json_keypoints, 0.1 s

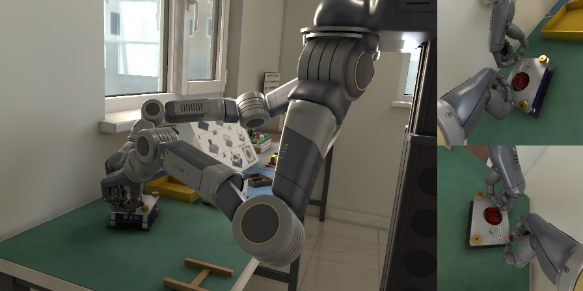R 583 126 44, 0 0 -100, 16 99 0, 13, tips 17 26 106, 17 65 108, 7 43 74, -10 40 66, -22 39 60. L 522 213 38, 11 -3 -99, -94 33 -12, 0, tips 17 -41 104, 20 -51 106, 7 -45 63, -10 -43 56, -22 -42 51. Base. Camera 6 882 386, 38 -90 -21, -92 -40 5
{"right": {"points": [583.6, 126.3, 164.4, 580.8, 109.8, 44.5, 586.2, 142.5, 44.4], "thumb": [16.9, 26.2, 105.8], "index": [17.5, 65.2, 107.5], "middle": [6.7, 43.5, 73.9], "ring": [-10.2, 40.0, 66.2], "little": [-21.8, 38.6, 59.7]}, "left": {"points": [508.3, 216.8, 157.0, 512.2, 215.9, 36.6, 530.9, 209.3, 39.0], "thumb": [16.7, -41.1, 103.6], "index": [19.6, -51.2, 105.7], "middle": [6.6, -45.2, 62.7], "ring": [-10.1, -42.7, 56.0], "little": [-22.0, -42.1, 50.7]}, "base": [0.0, 0.0, 0.000]}

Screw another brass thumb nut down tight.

{"right": {"points": [584.6, 126.9, 162.8, 581.6, 110.3, 42.9, 587.0, 142.8, 42.8], "thumb": [17.9, 27.0, 106.8], "index": [17.4, 66.5, 107.6], "middle": [6.7, 43.5, 74.0], "ring": [-10.3, 39.9, 66.2], "little": [-21.5, 38.6, 59.7]}, "left": {"points": [509.2, 217.7, 143.8, 510.8, 218.0, 23.3, 529.6, 211.4, 25.2], "thumb": [18.1, -45.9, 103.7], "index": [20.6, -45.1, 104.0], "middle": [6.6, -44.8, 63.4], "ring": [-10.4, -42.6, 56.1], "little": [-21.7, -42.1, 50.5]}, "base": [0.1, 0.0, 0.000]}
